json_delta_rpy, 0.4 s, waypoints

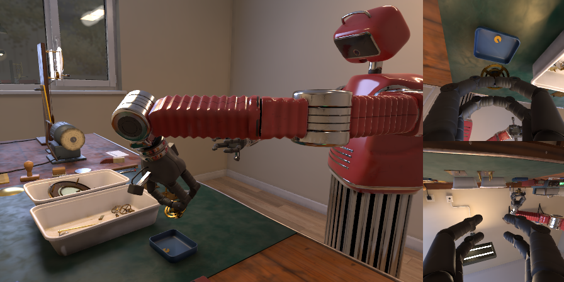R 522 -94 141, 50 86 0, -86 50 0, 37, tips 18 -26 147, 18 27 147, -18 26 147, -18 -26 146. L 575 391 109, -24 -43 -87, 89 -46 -2, 0, tips 19 9 130, 18 -6 130, -18 -6 130, -18 6 130. Camera 440 992 375, 11 -97 -20, -99 -11 2

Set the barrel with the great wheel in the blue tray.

{"right": {"position": {"x": 1.1, "y": -0.3, "z": 0.7}, "rotation": {"roll": 0.1, "pitch": 0.0, "yaw": 0.0}, "grip": 0.29, "thumb": {"thumb_x": 0.0, "thumb_y": -0.5, "thumb_z": 0.0}, "index": {"index_x": 0.0, "index_y": 0.2, "index_z": -0.1}, "middle": {"middle_x": 0.0, "middle_y": 0.1, "middle_z": 0.0}, "ring": {"ring_x": 0.0, "ring_y": 0.5, "ring_z": -0.1}}, "left": {"position": {"x": 0.9, "y": 8.4, "z": -22.0}, "rotation": {"roll": 0.1, "pitch": -0.3, "yaw": -0.5}, "thumb": {"thumb_x": -0.1, "thumb_y": -4.9, "thumb_z": -2.9}, "index": {"index_x": 0.0, "index_y": 9.8, "index_z": -6.0}, "middle": {"middle_x": 0.0, "middle_y": 9.9, "middle_z": -5.9}, "ring": {"ring_x": 0.0, "ring_y": -9.9, "ring_z": -5.9}}}
